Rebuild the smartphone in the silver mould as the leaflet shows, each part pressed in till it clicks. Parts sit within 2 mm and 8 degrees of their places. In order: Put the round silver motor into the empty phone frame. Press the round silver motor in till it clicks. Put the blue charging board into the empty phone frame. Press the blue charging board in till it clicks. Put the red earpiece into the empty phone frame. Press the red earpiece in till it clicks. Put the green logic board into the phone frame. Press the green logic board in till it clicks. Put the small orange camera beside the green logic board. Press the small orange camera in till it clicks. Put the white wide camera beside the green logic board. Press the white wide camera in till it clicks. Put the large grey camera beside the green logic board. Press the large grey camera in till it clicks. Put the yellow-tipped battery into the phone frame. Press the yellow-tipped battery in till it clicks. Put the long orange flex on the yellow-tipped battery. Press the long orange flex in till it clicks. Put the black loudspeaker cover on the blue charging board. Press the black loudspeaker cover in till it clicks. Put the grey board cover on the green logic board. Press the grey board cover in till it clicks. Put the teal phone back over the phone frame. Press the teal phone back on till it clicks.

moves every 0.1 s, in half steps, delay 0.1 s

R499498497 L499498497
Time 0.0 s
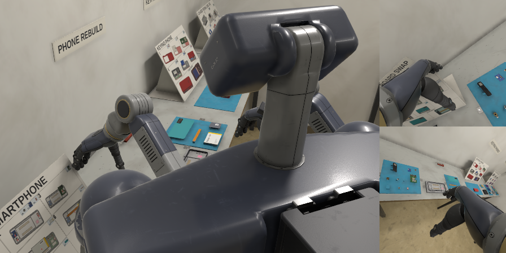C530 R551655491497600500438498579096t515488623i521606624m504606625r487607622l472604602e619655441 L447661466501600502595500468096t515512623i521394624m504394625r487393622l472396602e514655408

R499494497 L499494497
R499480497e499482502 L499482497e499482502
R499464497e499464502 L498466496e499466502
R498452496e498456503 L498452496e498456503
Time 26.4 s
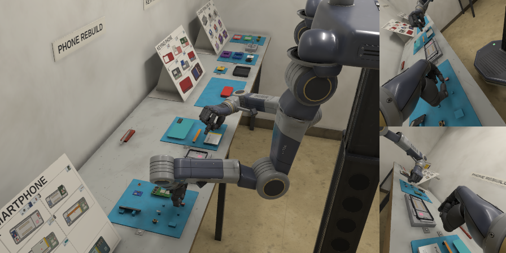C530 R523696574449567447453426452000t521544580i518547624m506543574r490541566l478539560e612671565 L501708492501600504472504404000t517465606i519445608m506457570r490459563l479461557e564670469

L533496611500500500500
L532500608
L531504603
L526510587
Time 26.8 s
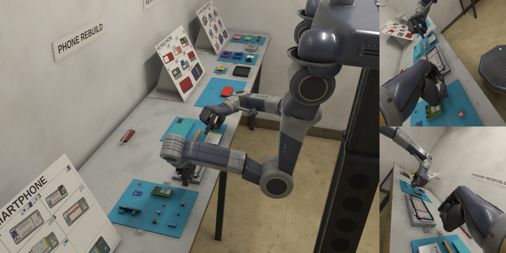C530 R523696575448567447453426452000t521544580i518547624m506543574r490541566l478539560e612671565 L509708519501600503471503404000t517465606i519445608m506457570r490459563l479461557e568671470

L520518562
L511518536
L507512516
L502506504
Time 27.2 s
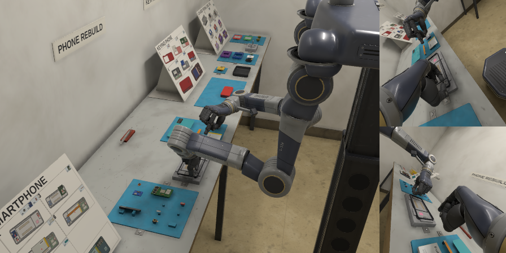C530 R523696575448567447453426452000t521544580i518547624m506543574r490541566l478539560e612671565 L512711529501600503471503404000t517465606i519445608m506457570r490459563l479461557e568671471

hold
hold
L501500498
hold
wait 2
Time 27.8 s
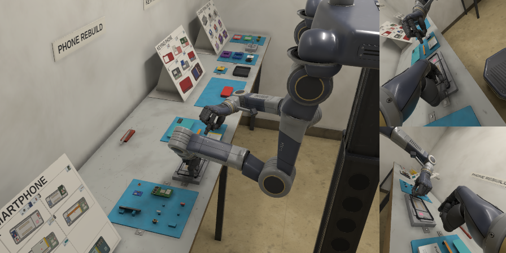C530 R523696575448567447453426452000t521544580i518547624m506543574r490541566l478539560e612671565 L512712529501600503472503404000t517465606i519445608m506457570r490459563l479461557e568671471

L502500501498500499500
L502502501497500498500
L502506501495500497500
L504506500495500497500
L504506500496500500500
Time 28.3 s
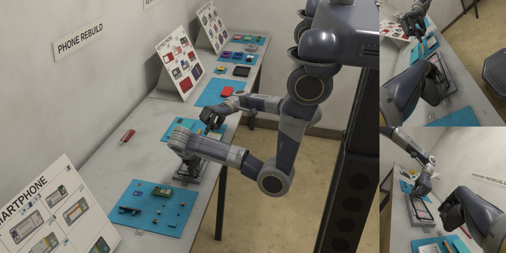C530 R523696575448567447453426452000t521544580i518547624m506543574r490541566l478539560e612671565 L512713529503600500472501404000t517465606i519445608m506457570r490459563l479461557e567671471

L502506501
L502502501498500499500
L501500498
hold
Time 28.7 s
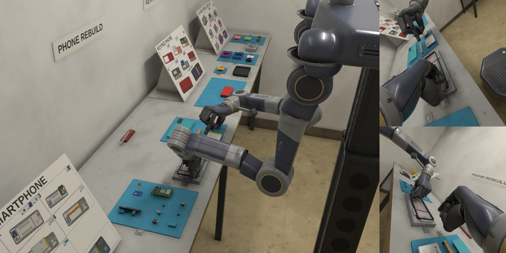C530 R523696575448567447453426452000t521544580i518547624m506543574r490541566l478539560e612671565 L512714530503600498472499404000t517465606i519445608m506457570r490459563l479461557e566671472

hold
hold
Lt500499499i500501499
Lt501500500i500501500
L501500498t500502500i500498500
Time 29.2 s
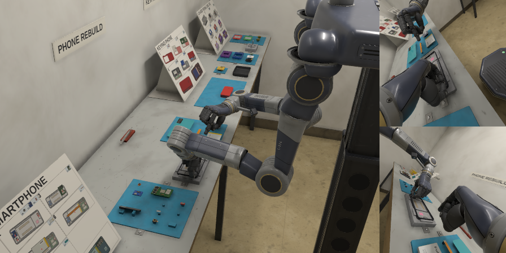C530 R523696575448567447453426452000t521544580i518547624m506543574r490541566l478539560e612671565 L512714529503600498472499404000t517465606i519445608m506457570r490459563l479461557e566671472

Lt500503500i500497500
Lt500505501i500495500
Lt500504501
hold
